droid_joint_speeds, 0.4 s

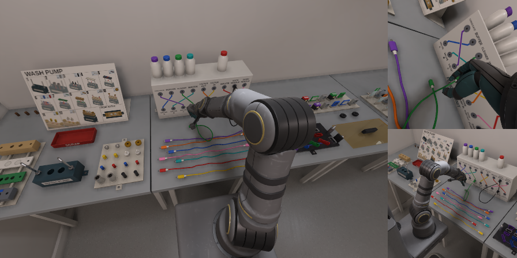R joints 18 17 23 118 29 4 -56, 534 53 110, 17 -12 -98, 89 44 10, 12, tips 12 22 104, 13 57 106, 6 37 62. Torso joints 568. Base. Head -10 51. Camera 15 146 675, 62 -11 -78, -17 -98 0

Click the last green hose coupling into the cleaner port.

[0.81, 0.13, 0.71, 0.26, 0.37, -0.26, 0.37, 0.85, 0.000, 0.000, 0.000, 0.000, 0.000, 0.000, 0.000, 0.000, 0.000, 0.000, 0.000, 0.000, 0.000, 0.00, 0.00]
